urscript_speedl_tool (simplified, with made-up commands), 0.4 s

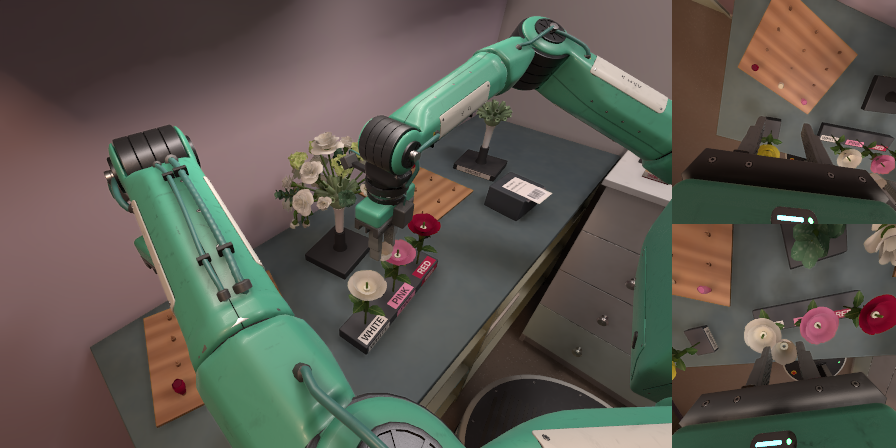R 73 456 461, 1 100 1, 64 -1 77, 35. L -205 404 338, 0 100 1, 61 -1 79, 53. Base. Camera 687, -2 65 76, 100 3 0

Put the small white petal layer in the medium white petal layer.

right: speedl(in_tool([0.005, -0.091, 0.054, 0.00, 0.00, 0.00]), a=5)
right: rq_move(182)
left: speedl(in_tool([0.000, 0.000, 0.000, 0.00, 0.00, 0.00]), a=5)
left: rq_move(133)
set_base([0.000, 0.000, 0.000])
